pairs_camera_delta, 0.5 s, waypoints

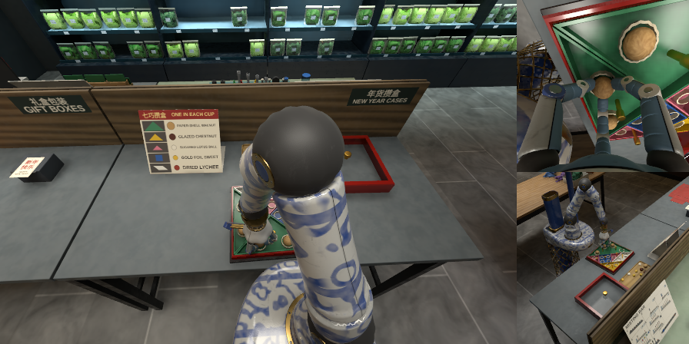R 4 239 731, 7 63 78, 57 -66 48, 27, tips 0 -21 146, 19 11 146, -19 11 146. Base. Camera 750, 0 -65 -76

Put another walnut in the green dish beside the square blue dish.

position x=+0 y=+0 z=+0 grip=+7 thumb thumb_x=+0 thumb_y=-3 thumb_z=+0 index index_x=+2 index_y=+1 index_z=+0 middle middle_x=-2 middle_y=+1 middle_z=+0 | base forward=+0 left=+0 turn_left=+0.0
